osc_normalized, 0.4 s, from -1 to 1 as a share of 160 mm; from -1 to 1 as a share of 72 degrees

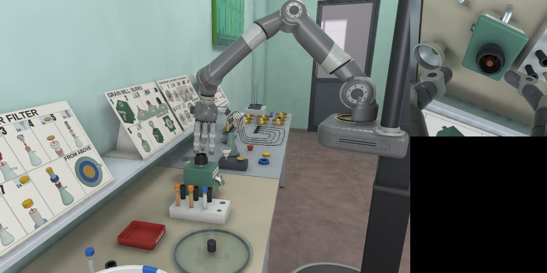R 606 252 1030, 17 -6 -98, -56 82 -14, 75, tips 0 -50 176, 30 123 158, 0 48 178, -30 124 157. Camera -74 1260 1397, 53 -80 -28, -84 -55 -2

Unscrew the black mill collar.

[0.004, 0.089, -0.187, 0.076, 0.095, -0.486, 0.01, 0.000, 0.000, 0.000, 0.000, 0.000, 0.000, 0.000, 0.000, 0.000, 0.000, 0.000, 0.000]
